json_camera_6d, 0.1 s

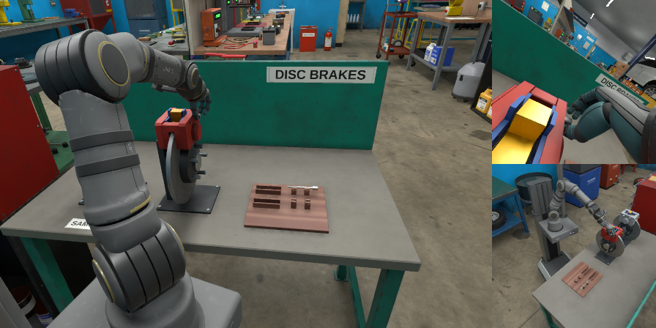R -136 -146 901, -11 68 73, 38 -65 66, 20, tips 13 23 104, 18 56 105, 4 56 105. Base. Camera 1350, -3 -87 -50
{"arm": {"position": [-0.136, -0.146, 0.901], "rotation": [-0.918, -0.347, 0.190, 0.381, -0.649, 0.658], "gripper": 0.020, "thumb": [0.013, 0.023, 0.104], "index": [0.018, 0.056, 0.105], "middle": [0.004, 0.056, 0.105]}, "base": [0.000, 0.000, 0.000]}

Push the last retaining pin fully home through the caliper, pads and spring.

{"arm": {"position": [-0.126, -0.148, 0.899], "rotation": [-0.918, -0.347, 0.190, 0.381, -0.649, 0.658], "gripper": 0.025, "thumb": [0.013, 0.021, 0.104], "index": [0.018, 0.058, 0.105], "middle": [0.004, 0.058, 0.105]}, "base": [0.000, 0.000, 0.000]}
